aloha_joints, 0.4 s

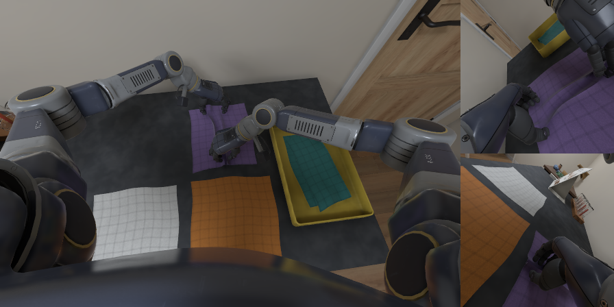R joints 23 62 -103 82 93 -47 -54, 383 51 15, 0 1 -100, -23 97 1, 18, tips 16 33 124, 21 66 125, 4 66 125, -13 61 122, -27 63 110. L joints 33 68 -97 58 109 -51 -65, 563 115 27, 0 0 -100, -25 97 0, 56, tips 15 -11 125, 21 -82 125, 4 -82 125, -13 -83 122, -28 -85 110. Torso joints 612. Base. Head 6 64. Camera 96 7 652, 43 4 -90, 10 -99 0
[0.584, 1.179, -1.694, 1.004, 1.903, -0.890, -1.136, 0.58, 0.015, -0.011, 0.125, 0.021, -0.082, 0.125, 0.004, -0.082, 0.125, -0.013, -0.083, 0.122, -0.028, -0.085, 0.110, 0.403, 1.075, -1.802, 1.423, 1.626, -0.821, -0.935, 0.19, 0.016, 0.033, 0.124, 0.021, 0.066, 0.125, 0.004, 0.066, 0.125, -0.013, 0.061, 0.122, -0.027, 0.063, 0.110, 0.612, 0.000, 0.000, 0.000, 0.101, 1.120]

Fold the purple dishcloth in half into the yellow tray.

[0.570, 1.164, -1.711, 0.972, 1.924, -0.870, -1.169, 0.58, 0.015, -0.011, 0.125, 0.021, -0.083, 0.125, 0.004, -0.082, 0.125, -0.013, -0.083, 0.122, -0.027, -0.085, 0.109, 0.403, 1.073, -1.803, 1.421, 1.626, -0.821, -0.938, 0.22, 0.015, 0.030, 0.124, 0.021, 0.066, 0.125, 0.004, 0.065, 0.125, -0.013, 0.061, 0.122, -0.027, 0.064, 0.110, 0.613, 0.000, 0.000, 0.000, 0.101, 1.119]
